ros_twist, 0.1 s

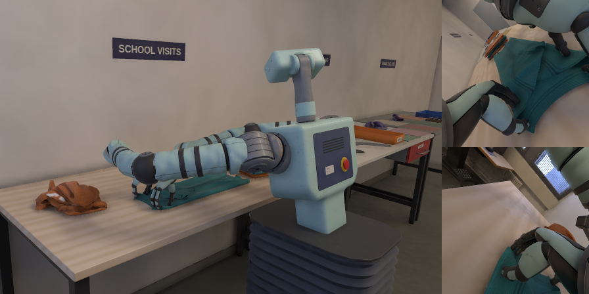R 440 293 815, 0 0 -100, 12 99 0, 34, tips 12 16 104, 18 63 106, 3 62 106. L 576 293 815, 1 0 -100, -6 100 0, 33, tips 13 -16 104, 18 -62 105, 3 -62 105. Base. Camera -547 1063 1336, 67 -71 -24, -72 -69 5

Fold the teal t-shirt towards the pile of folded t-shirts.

right_twist: {linear: {x: 0.000, y: 0.000, z: 0.000}, angular: {x: 0.00, y: 0.00, z: 0.00}}
right_gripper: {position: 0.034}
right_thumb: {thumb_x: 0.000, thumb_y: 0.000, thumb_z: 0.000}
right_index: {index_x: 0.000, index_y: 0.000, index_z: 0.000}
right_middle: {middle_x: 0.000, middle_y: 0.000, middle_z: 0.000}
left_twist: {linear: {x: 0.000, y: 0.000, z: 0.000}, angular: {x: 0.00, y: 0.00, z: 0.00}}
left_gripper: {position: 0.034}
left_thumb: {thumb_x: 0.000, thumb_y: 0.000, thumb_z: 0.000}
left_index: {index_x: -0.001, index_y: -0.012, index_z: -0.003}
left_middle: {middle_x: 0.000, middle_y: 0.000, middle_z: 0.000}
cmd_vel: {linear: {x: 0.000, y: 0.000}, angular: {z: 0.00}}
